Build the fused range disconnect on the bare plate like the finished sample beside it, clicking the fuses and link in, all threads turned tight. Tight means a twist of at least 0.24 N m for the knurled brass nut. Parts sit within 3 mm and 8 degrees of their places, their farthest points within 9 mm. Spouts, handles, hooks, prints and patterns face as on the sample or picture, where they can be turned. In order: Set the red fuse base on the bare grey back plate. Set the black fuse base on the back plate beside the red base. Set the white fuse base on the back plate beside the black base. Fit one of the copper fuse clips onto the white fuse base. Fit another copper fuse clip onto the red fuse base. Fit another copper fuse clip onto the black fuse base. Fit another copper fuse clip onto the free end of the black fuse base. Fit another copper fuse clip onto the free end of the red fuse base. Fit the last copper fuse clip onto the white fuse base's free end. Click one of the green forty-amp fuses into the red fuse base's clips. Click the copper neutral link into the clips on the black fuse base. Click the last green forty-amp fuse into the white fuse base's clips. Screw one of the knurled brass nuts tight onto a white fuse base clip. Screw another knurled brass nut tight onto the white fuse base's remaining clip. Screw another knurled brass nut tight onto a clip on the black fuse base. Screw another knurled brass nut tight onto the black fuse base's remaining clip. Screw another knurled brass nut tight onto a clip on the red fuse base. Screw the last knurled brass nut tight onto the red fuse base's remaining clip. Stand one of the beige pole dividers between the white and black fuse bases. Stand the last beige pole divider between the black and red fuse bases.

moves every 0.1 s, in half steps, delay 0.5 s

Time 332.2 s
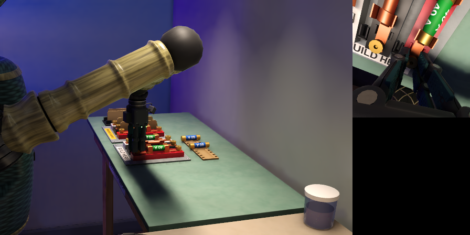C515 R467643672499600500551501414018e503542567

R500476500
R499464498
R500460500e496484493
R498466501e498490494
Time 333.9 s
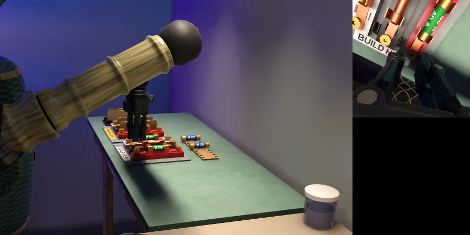C515 R466633674499600500554501416026e503538569

B518501574
B518501573
B517501570
B516501564
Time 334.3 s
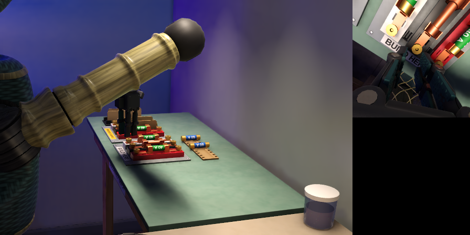C515 R450633696500600500569500428026e505538597

B514501556
B511501544
B508500531
R502498499 B505500517
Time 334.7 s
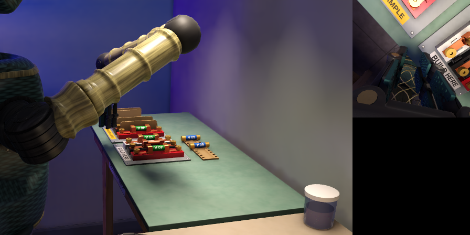C515 R430633716500600500582500442026e501538633

R503498497
R503500497
hold
hold
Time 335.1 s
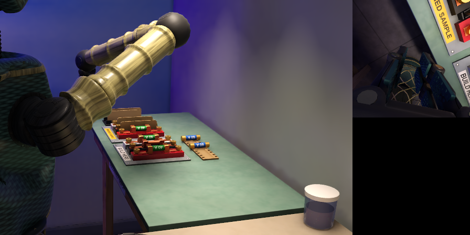C515 R410634729500600499590500456026e495538656

hold
R500482503500502500500
R503464510500506500514
R513460544500516500500e490492503
